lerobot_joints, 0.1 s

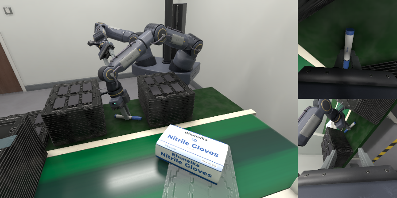R joints 85 59 95 128 -53 31 -146, 421 -160 942, 48 73 -49, 15 -62 -77, 58. L joints -22 79 -19 41 -15 77 -50, 622 82 766, -9 29 -95, -95 -30 0, 16. Torso joints 446. Camera 1129 506 1240, -74 -44 -51, -49 87 -3
{"right_j1.pos": 85.4, "right_j2.pos": 58.7, "right_j3.pos": 94.9, "right_j4.pos": 128.2, "right_j5.pos": -52.7, "right_j6.pos": 30.6, "right_j7.pos": -146.1, "right_grip.pos": 53, "left_j1.pos": -22.3, "left_j2.pos": 78.6, "left_j3.pos": -19.0, "left_j4.pos": 41.4, "left_j5.pos": -15.0, "left_j6.pos": 77.4, "left_j7.pos": -50.1, "left_grip.pos": 14, "t1.pos": 446.4}

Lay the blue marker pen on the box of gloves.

{"right_j1.pos": 85.4, "right_j2.pos": 58.7, "right_j3.pos": 94.9, "right_j4.pos": 128.2, "right_j5.pos": -52.7, "right_j6.pos": 30.6, "right_j7.pos": -146.1, "right_grip.pos": 53, "left_j1.pos": -22.4, "left_j2.pos": 78.3, "left_j3.pos": -19.0, "left_j4.pos": 41.4, "left_j5.pos": -15.1, "left_j6.pos": 77.7, "left_j7.pos": -50.2, "left_grip.pos": 0, "t1.pos": 446.4}
